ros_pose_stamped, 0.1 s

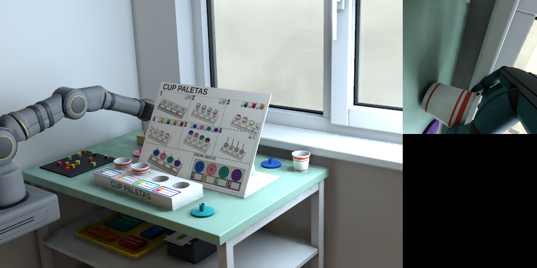R 750 -141 54, 17 -82 -55, 98 20 0, 31, tips 13 8 105, 13 68 106, 5 37 60. Base. Camera -685 -1383 640, 72 63 -29, 64 -76 -6
pose: {position: {x: 0.7497, y: -0.1413, z: 0.0544}, orientation: {x: 0.556, y: 0.681, z: -0.301, w: 0.369}}
gripper: {position: 0.0313}
thumb: {thumb_x: 0.0127, thumb_y: 0.0083, thumb_z: 0.1047}
index: {index_x: 0.0125, index_y: 0.0678, index_z: 0.1058}
middle: {middle_x: 0.0051, middle_y: 0.0367, middle_z: 0.0597}
base: {forward: 0.0000, left: 0.0000, turn_left: 0.000}

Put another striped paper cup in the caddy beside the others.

pose: {position: {x: 0.7442, y: -0.1256, z: 0.1029}, orientation: {x: 0.568, y: 0.672, z: -0.308, w: 0.363}}
gripper: {position: 0.0283}
thumb: {thumb_x: 0.0127, thumb_y: 0.0103, thumb_z: 0.1047}
index: {index_x: 0.0126, index_y: 0.0657, index_z: 0.1058}
middle: {middle_x: 0.0051, middle_y: 0.0366, middle_z: 0.0600}
base: {forward: 0.0000, left: 0.0002, turn_left: 0.000}
